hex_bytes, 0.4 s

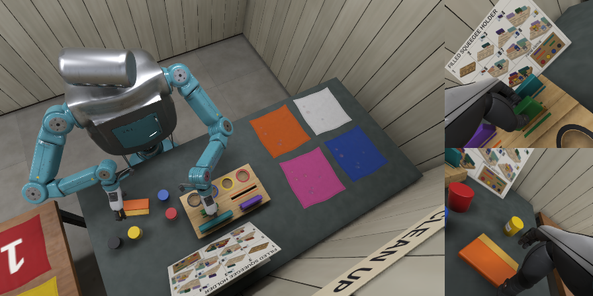R -382 1142 227, 0 100 1, 11 1 -99, 91, tips 15 -6 124, 21 100 125, 4 100 125. L 2 1123 211, 3 100 4, -47 -2 88, 15, tips 15 -33 124, 20 -62 125, 4 -62 126. Base. Camera 2016, 5 91 42, 100 -6 0

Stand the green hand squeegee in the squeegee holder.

8008008008008008000C68008008008008008008008008008057FF851800800800FFD800800800800800800800800800800800800
